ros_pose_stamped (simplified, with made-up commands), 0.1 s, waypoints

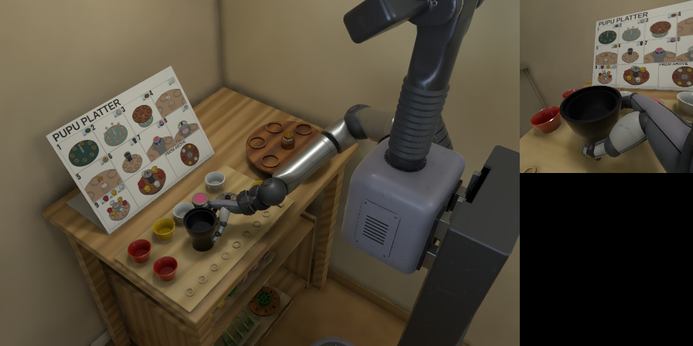R 468 87 52, 7 82 -57, 100 -8 0, 62, tips 13 2 105, 20 76 105, 5 76 105, -8 34 55. Base. Camera -109 624 975, 44 -59 -68, -80 -60 0
pose: {position: {x: 0.4682, y: 0.0867, z: 0.0517}, orientation: {x: -0.652, y: -0.601, z: -0.341, w: 0.312}}
gripper: {position: 0.0617}
thumb: {thumb_x: 0.0127, thumb_y: 0.0018, thumb_z: 0.1046}
index: {index_x: 0.0196, index_y: 0.0760, index_z: 0.1054}
middle: {middle_x: 0.0051, middle_y: 0.0761, middle_z: 0.1051}
ring: {ring_x: -0.0084, ring_y: 0.0337, ring_z: 0.0553}
base: {forward: 0.0000, left: 0.0000, turn_left: 0.000}

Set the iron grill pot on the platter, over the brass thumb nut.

pose: {position: {x: 0.4682, y: 0.0890, z: 0.0503}, orientation: {x: -0.657, y: -0.598, z: -0.338, w: 0.310}}
gripper: {position: 0.0533}
thumb: {thumb_x: 0.0127, thumb_y: 0.0058, thumb_z: 0.1046}
index: {index_x: 0.0196, index_y: 0.0708, index_z: 0.1054}
middle: {middle_x: 0.0051, middle_y: 0.0710, middle_z: 0.1051}
ring: {ring_x: -0.0092, ring_y: 0.0337, ring_z: 0.0554}
base: {forward: 0.0002, left: -0.0002, turn_left: 0.000}
